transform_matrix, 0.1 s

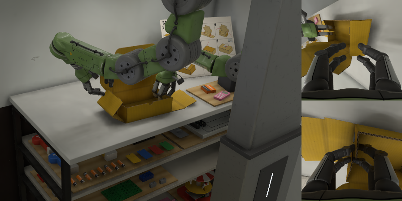R 467 -104 35, 9 0 -100, -12 99 -1, 0, tips 18 4 141, 18 17 144, -18 6 141, -18 -8 141. L 506 176 138, -5 -65 -76, 7 76 -65, 28, tips 18 22 147, 18 -22 146, -18 -22 147, -18 22 146. Base. Camera -706 965 826, 68 -58 -45, -62 -78 8
right matrix: -0.989 -0.115 0.092 0.467 -0.116 0.993 0.002 -0.104 -0.091 -0.009 -0.996 0.035; gripper: 0.000; thumb: 0.018 0.004 0.141; index: 0.018 0.017 0.144; middle: -0.018 0.006 0.141; ring: -0.018 -0.008 0.141
left matrix: -0.997 0.065 -0.051 0.506 0.083 0.757 -0.649 0.176 -0.004 -0.651 -0.759 0.138; gripper: 0.028; thumb: 0.018 0.022 0.147; index: 0.018 -0.022 0.146; middle: -0.018 -0.022 0.147; ring: -0.018 0.022 0.146
base: 0.000 0.000 0.000

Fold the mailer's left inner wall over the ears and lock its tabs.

right matrix: -0.989 -0.116 0.089 0.467 -0.117 0.993 -0.001 -0.103 -0.089 -0.012 -0.996 0.033; thumb: 0.018 0.017 0.132; index: 0.018 0.000 0.138; middle: -0.018 -0.005 0.135; ring: -0.018 0.005 0.135
left matrix: -0.997 0.060 -0.057 0.508 0.083 0.711 -0.698 0.192 -0.001 -0.700 -0.714 0.138
